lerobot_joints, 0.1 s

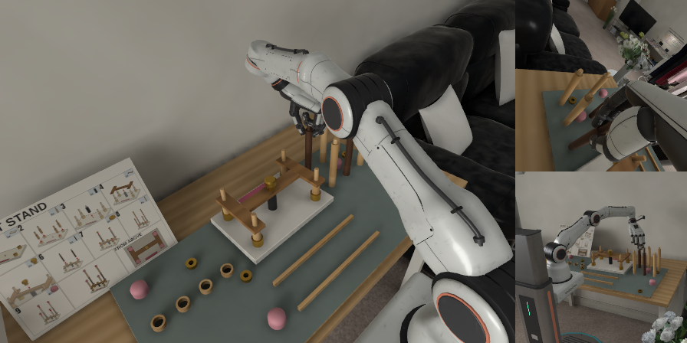R joints 16 59 41 -74 122 79, 685 -315 191, 0 0 -100, -73 -69 0, 14, tips 22 47 176, 34 81 178, 9 85 179, -14 57 90, -30 56 81. Torso joints 495. Base. Camera 84 351 781, 62 -45 -65, -65 -76 -9
{"j1.pos": 16.4, "j2.pos": 59.4, "j3.pos": 41.4, "j4.pos": -73.7, "j5.pos": 121.8, "j6.pos": 79.1, "grip.pos": 11, "thumb_x.pos": 21.8, "thumb_y.pos": 47.3, "thumb_z.pos": 176.2, "index_x.pos": 33.7, "index_y.pos": 81.1, "index_z.pos": 177.9, "middle_x.pos": 9.2, "middle_y.pos": 84.8, "middle_z.pos": 178.5, "ring_x.pos": -13.8, "ring_y.pos": 57.0, "ring_z.pos": 89.7, "little_x.pos": -29.5, "little_y.pos": 55.8, "little_z.pos": 80.7, "t1.pos": 495.5, "forward.pos": 0.0, "left.pos": 0.0, "turn_left.pos": 0.0}

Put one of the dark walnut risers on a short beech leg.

{"j1.pos": 16.4, "j2.pos": 58.9, "j3.pos": 39.6, "j4.pos": -75.5, "j5.pos": 124.7, "j6.pos": 76.3, "grip.pos": 0, "thumb_x.pos": 22.4, "thumb_y.pos": 58.2, "thumb_z.pos": 173.2, "index_x.pos": 32.8, "index_y.pos": 76.8, "index_z.pos": 176.4, "middle_x.pos": 8.6, "middle_y.pos": 78.1, "middle_z.pos": 175.9, "ring_x.pos": -13.8, "ring_y.pos": 57.0, "ring_z.pos": 85.6, "little_x.pos": -28.8, "little_y.pos": 56.8, "little_z.pos": 77.7, "t1.pos": 495.6, "forward.pos": 0.0, "left.pos": 0.1, "turn_left.pos": 0.0}
